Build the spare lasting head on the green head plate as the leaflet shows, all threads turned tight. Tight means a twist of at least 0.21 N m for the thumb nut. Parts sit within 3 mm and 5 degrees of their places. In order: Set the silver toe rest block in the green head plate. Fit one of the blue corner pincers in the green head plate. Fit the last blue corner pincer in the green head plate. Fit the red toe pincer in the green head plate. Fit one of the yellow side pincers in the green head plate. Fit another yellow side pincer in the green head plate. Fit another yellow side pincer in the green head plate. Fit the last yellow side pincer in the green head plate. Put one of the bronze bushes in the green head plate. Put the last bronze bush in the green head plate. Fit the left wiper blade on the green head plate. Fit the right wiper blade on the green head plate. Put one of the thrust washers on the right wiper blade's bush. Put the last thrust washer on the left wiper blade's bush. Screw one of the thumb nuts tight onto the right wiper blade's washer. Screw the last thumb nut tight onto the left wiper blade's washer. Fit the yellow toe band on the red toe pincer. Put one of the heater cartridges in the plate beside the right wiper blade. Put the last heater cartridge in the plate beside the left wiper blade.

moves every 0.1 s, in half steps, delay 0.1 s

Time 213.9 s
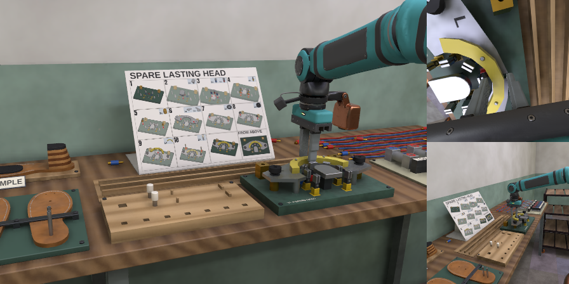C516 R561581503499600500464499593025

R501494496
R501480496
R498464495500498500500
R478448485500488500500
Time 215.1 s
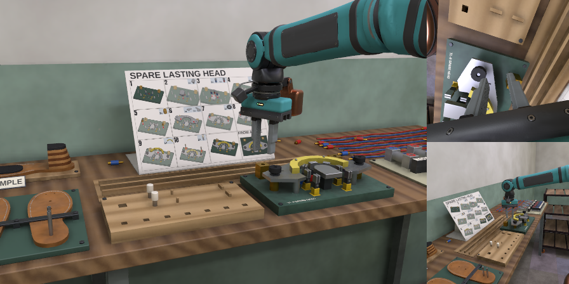C516 R522573482500600500414500550030

R377502430501440502500
R376502431498440501500
R377504431498438501500
R377504430499438502500
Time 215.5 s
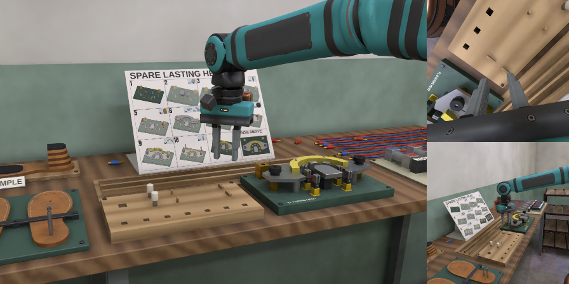C516 R502573472500600500402500518030

R377504429500440502500
R382502434500442502500
R391502441500446502500
R409506450498454502500
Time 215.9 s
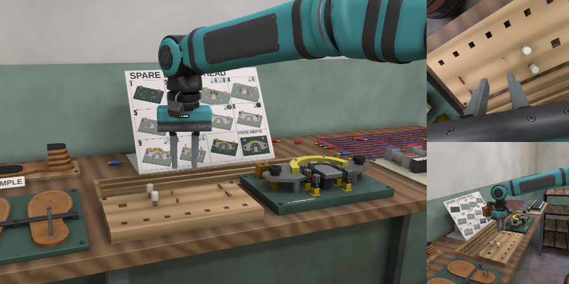C516 R478574459500600500403500477030

R430510460500466502500
R457518474499478502500
R480520485
R494516493
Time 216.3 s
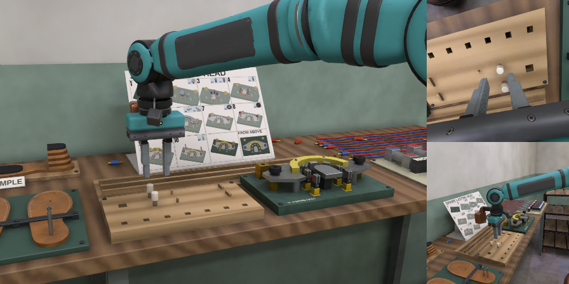C516 R470577454500600500407500464030

R499506497
R501500498500500500500
hold
hold
R501508498
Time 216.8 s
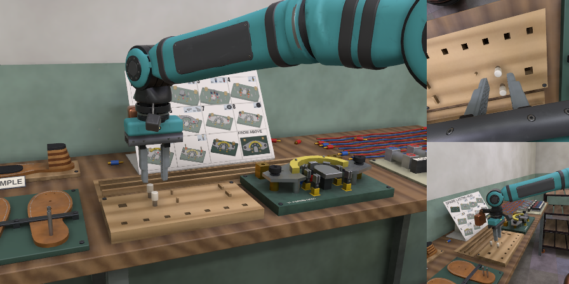C516 R470579454500600500407500464030

R501522498
R501536498
R501542498
R503536497
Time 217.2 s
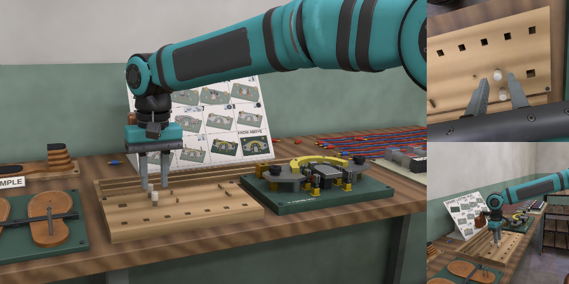C516 R470586454500600499407500464030

R503526497
R503512497
R501504498500500500470
hold
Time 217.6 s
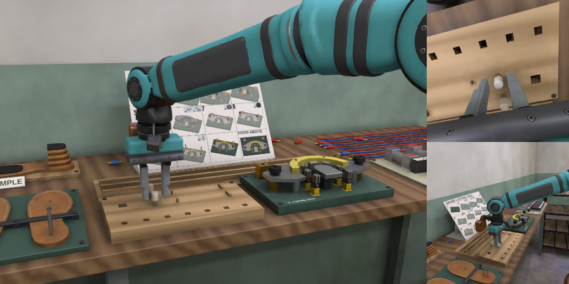C516 R470589454500600499407500464018

hold
hold
R501494496
R501482496
R501466498
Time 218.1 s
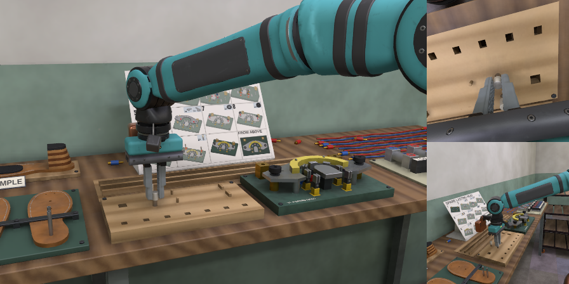C516 R470587454500600499407500464014

R503446499
R504428500
R521410508
R541404522
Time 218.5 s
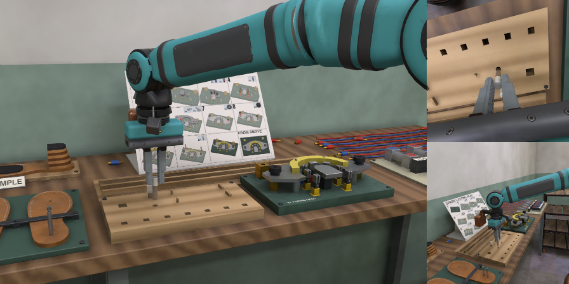C516 R471576455500600499407500464014

R576428542
R604462559
R623488569
R627496570
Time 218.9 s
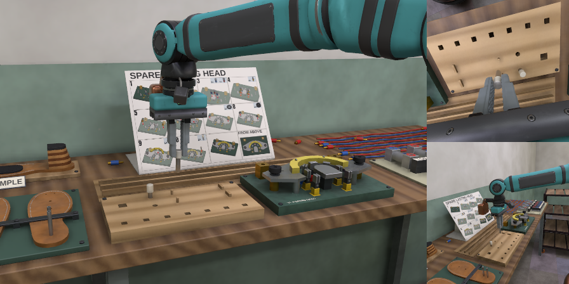C516 R488567465499600499407499464014

R627498570
R627498570
R627498570
R629498571
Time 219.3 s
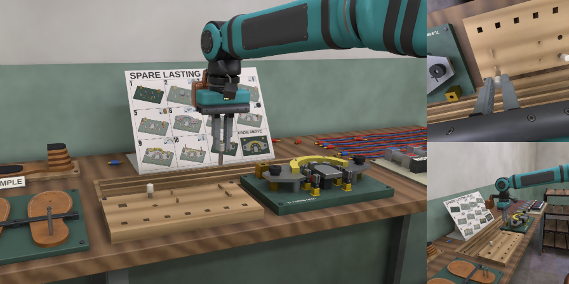C516 R511567478499600499407499464014

R627498572
R627498572
R627498572
R629498571
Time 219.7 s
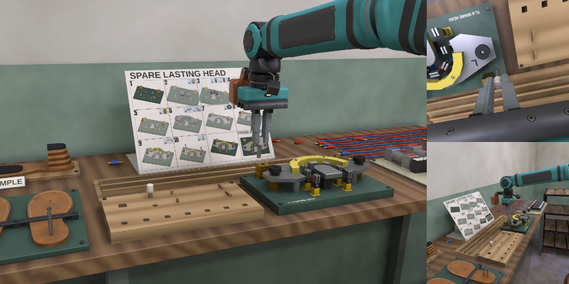C516 R534567492499600499407499464014

R629498571
R627498570
R627498572
R627498572
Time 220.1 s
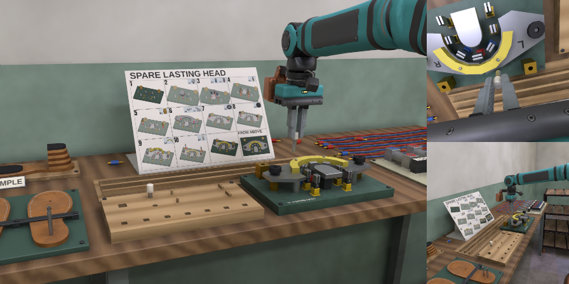C516 R558567505499600499407499464014

R624498569
R615500563
R594510551
R569522537
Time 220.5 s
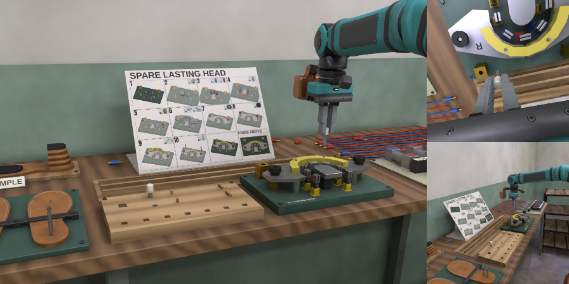C516 R579568517499600499407499464014

R541528522
R518528509
R506518500
hold
